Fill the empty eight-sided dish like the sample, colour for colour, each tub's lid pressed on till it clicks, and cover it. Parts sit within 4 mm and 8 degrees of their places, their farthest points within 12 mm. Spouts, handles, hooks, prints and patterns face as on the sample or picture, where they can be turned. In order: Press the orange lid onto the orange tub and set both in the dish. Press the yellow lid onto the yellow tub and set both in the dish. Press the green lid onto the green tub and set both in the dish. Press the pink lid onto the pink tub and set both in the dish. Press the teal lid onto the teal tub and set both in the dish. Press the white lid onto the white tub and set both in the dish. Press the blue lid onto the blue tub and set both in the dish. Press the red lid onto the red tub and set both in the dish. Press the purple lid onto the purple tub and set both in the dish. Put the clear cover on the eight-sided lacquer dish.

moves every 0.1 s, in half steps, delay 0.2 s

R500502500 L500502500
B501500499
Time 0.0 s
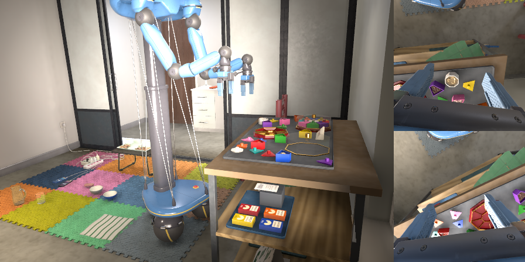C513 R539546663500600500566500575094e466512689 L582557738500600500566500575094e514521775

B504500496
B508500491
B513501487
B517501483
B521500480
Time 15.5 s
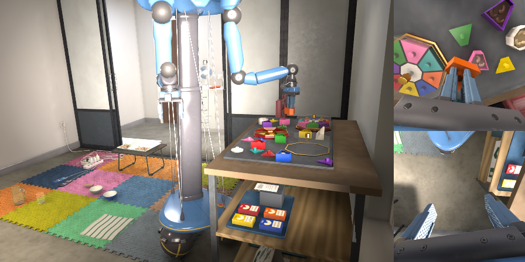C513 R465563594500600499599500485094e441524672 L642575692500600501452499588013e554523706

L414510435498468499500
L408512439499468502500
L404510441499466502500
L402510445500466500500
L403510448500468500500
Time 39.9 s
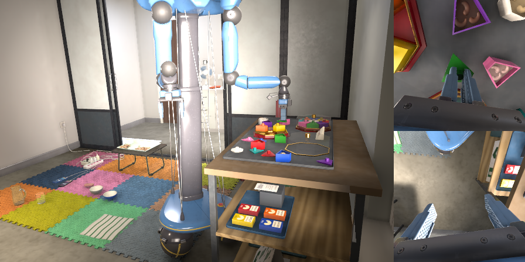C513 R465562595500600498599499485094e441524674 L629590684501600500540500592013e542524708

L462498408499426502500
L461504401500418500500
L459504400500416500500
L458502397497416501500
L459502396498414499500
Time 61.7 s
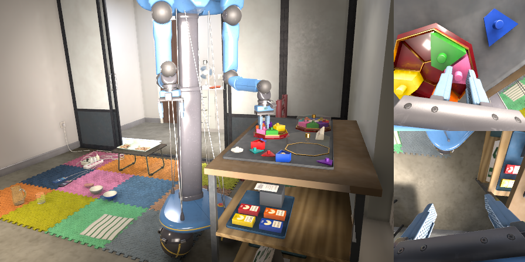C513 R465562595500600498599499485094e441524674 L588593638500600500401500483028e541524710

L485446481500504500500
L479434462500508500500
L473430443503510499500
L466434431503512499500
L463438423500514500500
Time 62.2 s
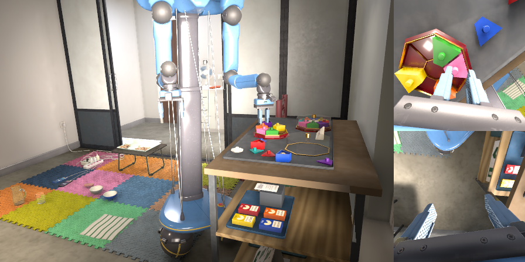C513 R465562595500600498599499485094e441524674 L586581634500600499401500486028e542524708

L464444418500514500500
L461458414502514501500
L459474409502514501500
L457490405500514500500
L456498403500516500500
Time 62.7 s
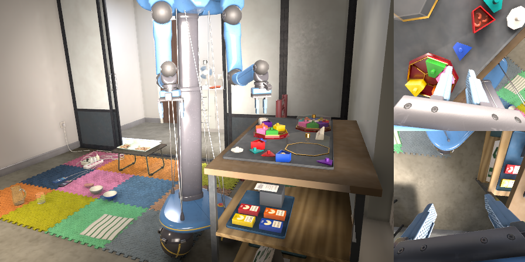C513 R465562595500600498599499485094e441524674 L578565613500600500400500499028e547522690

L457502401500516500500
L457500404497516501500
L461500414497516501500
L465502428500514500500
L475502449500512500500
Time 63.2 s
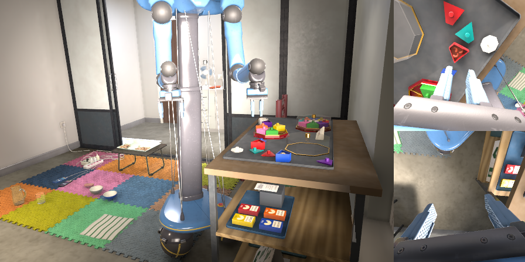C513 R465562595500600498599499485094e441524674 L567564587500600501401500514028e547514667

L484500469498508499500
L490500488498504499500
hold
L497502501
hold
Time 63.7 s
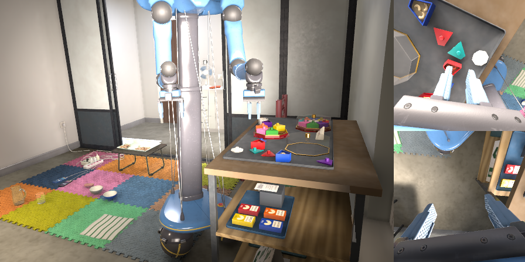C513 R465562595500600498599499485094e441524674 L562564574500600500403500523028e546507655

hold
hold
hold
hold
L498500504
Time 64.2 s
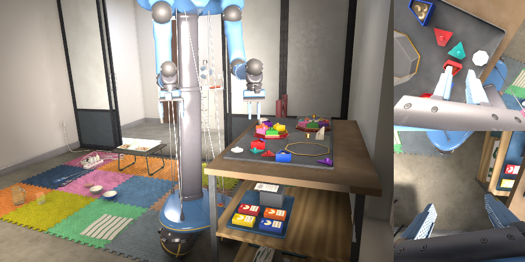C513 R465562595500600498599499485094e441524674 L562564574500600500403500523028e546507655

hold
hold
hold
R492508498 L496506500
R492518498e505516464 L496516500e531500484
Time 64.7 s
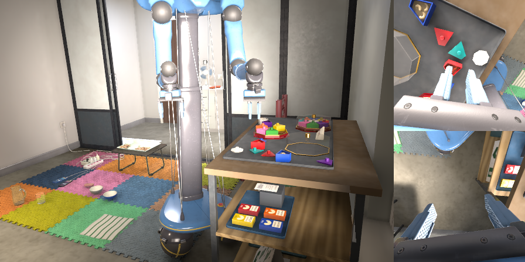C513 R465562595500600498599499485094e441524674 L562564574500600500403500523028e546507655

R492534498e505534464 L495530502e532518485
R493546496e505544464 L495544502e532528485
R495556497e504544466 L496554500e532528485
R495554497e503544468 L497552501e532528485
R494546499e504542466 L497542501e532528485
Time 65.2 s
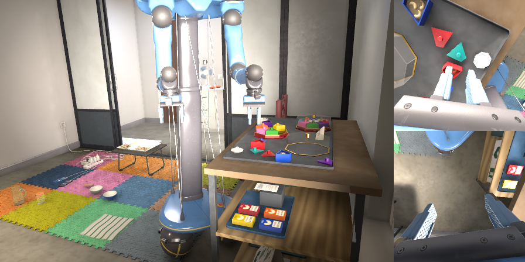C513 R465569595500600498599499485094e441529674 L562572574500600500403500523028e546513655

R494542499e504542466 L496540500e531528484
R494544499e504542466 L495540502e531528484
R492544498e504542466 L496540503e530528486
R493544496e504542466 L497540501e530528486
R495538497e505542464 L497534501e530528486
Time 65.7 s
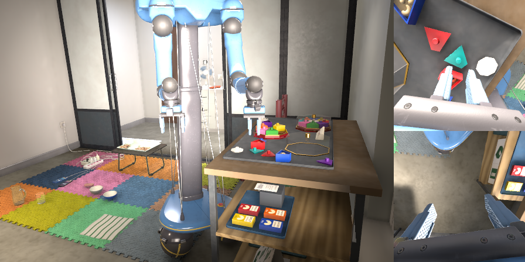C513 R465582595500600498599499485094e441541674 L562584574500600500403500523028e546524655

R494524499e505536464 L496522500e530520486
hold
hold
R494504499
L496502503
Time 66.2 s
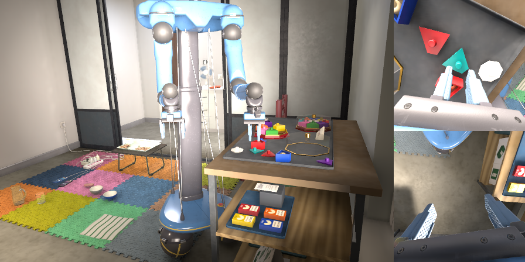C513 R465587595500600498599499485094e441550674 L562590574500600500403500523028e547533655

hold
L497512501
L499532502
L499548502
L499550502499500502500
L497540501499500502472
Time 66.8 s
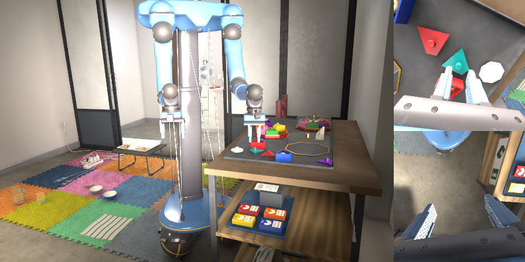C513 R465587595500600498599499485094e441550674 L562593574500600500403500523028e547533655

L496526503
L496512503
hold
hold
hold
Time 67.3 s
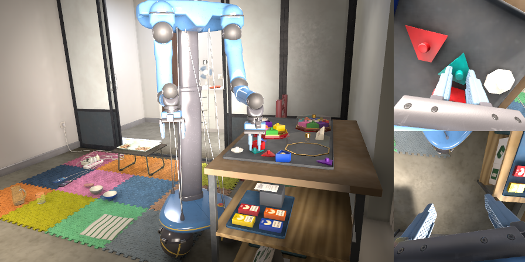C513 R465587595500600498599499485094e441550674 L563602574499600500403499523028e547533655

hold
hold
hold
hold
L495482502
L496462503
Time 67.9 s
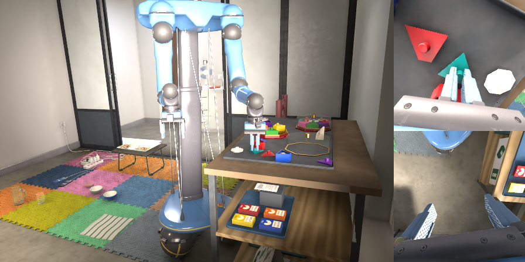C513 R465587595500600498599499485094e441550674 L563602574499600500403499523013e547533655

L500442504501502498500
L504430509501504498500
L518434525500512500500
L533448544502520501500
L550470564503526499500
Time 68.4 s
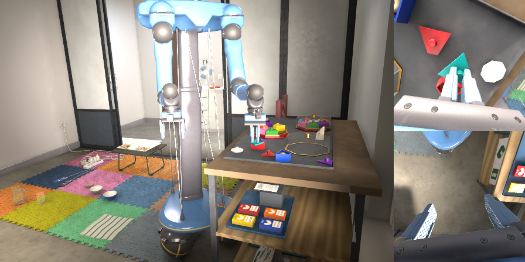C513 R465587595500600498599499485094e441550674 L563590575500600499403500524013e547534656

L562492577501530498500
L567502584500532500500
L567502584502530501500
L567502584503530499500
L568504582501530498500
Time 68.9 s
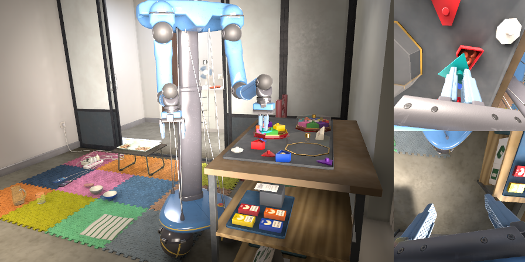C513 R465587595500600498599499485094e441550674 L576582590500600499410500544013e551541670

L568504582499530497500
L568502582497530496500
L568502582498530495500
L568502582500530496500
L569504581500530496500
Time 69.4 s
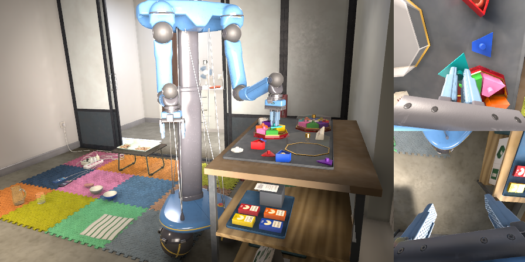C513 R465587595501600498599499485094e441550674 L598582615500600498428501570013e554546685

L569502581500528496500
L568502582502528496500
L568502582502530496500
L568502582502530496500
L568502582504530497500
